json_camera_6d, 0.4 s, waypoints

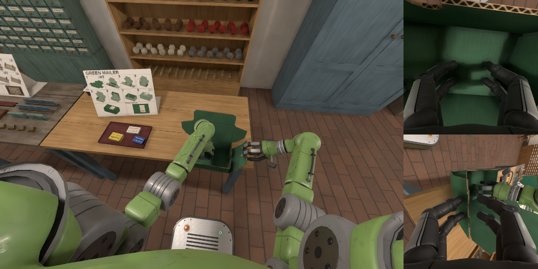R 219 95 738, -75 24 61, -63 -52 -57, 23, tips 19 -20 146, 18 19 147, -18 20 146, -18 -20 147. L 11 118 873, 0 56 83, -99 -9 6, 50, tips 18 33 146, 18 -33 146, -18 -33 146, -18 33 147. Base. Camera 804, 0 -57 -82
{"right": {"position": [0.219, 0.095, 0.738], "rotation": [-0.179, 0.818, -0.547, -0.634, -0.521, -0.571], "gripper": 0.023, "thumb": [0.019, -0.020, 0.146], "index": [0.018, 0.019, 0.147], "middle": [-0.018, 0.020, 0.146], "ring": [-0.018, -0.020, 0.147]}, "left": {"position": [0.011, 0.118, 0.873], "rotation": [-0.113, 0.820, -0.561, -0.994, -0.094, 0.062], "gripper": 0.050, "thumb": [0.018, 0.033, 0.146], "index": [0.018, -0.033, 0.146], "middle": [-0.018, -0.033, 0.146], "ring": [-0.018, 0.033, 0.147]}, "base": [0.000, 0.000, 0.000]}

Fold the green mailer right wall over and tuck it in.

{"right": {"position": [0.159, 0.076, 0.727], "rotation": [-0.179, 0.809, -0.560, -0.554, -0.553, -0.622], "gripper": 0.023, "thumb": [0.019, -0.020, 0.147], "index": [0.018, 0.020, 0.147], "middle": [-0.018, 0.020, 0.147], "ring": [-0.018, -0.017, 0.146]}, "left": {"position": [0.010, 0.124, 0.879], "rotation": [-0.108, 0.819, -0.564, -0.994, -0.097, 0.050], "gripper": 0.059, "thumb": [0.018, 0.033, 0.147], "index": [0.018, -0.043, 0.148], "middle": [-0.018, -0.039, 0.147], "ring": [-0.018, 0.035, 0.147]}, "base": [0.000, 0.000, 0.000]}
